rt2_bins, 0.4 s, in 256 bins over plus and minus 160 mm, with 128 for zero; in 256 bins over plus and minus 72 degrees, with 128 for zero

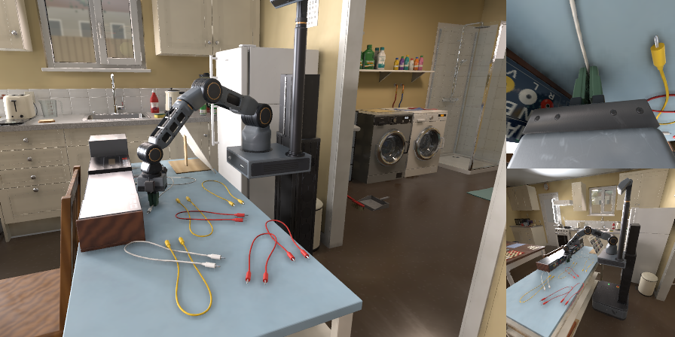R 571 220 12, 0 0 -100, -94 35 0, 3. Base. Camera 658 1391 472, -37 -89 -28, -92 38 1

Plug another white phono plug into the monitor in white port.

0 123 123 147 128 128 137 240 128 128 128
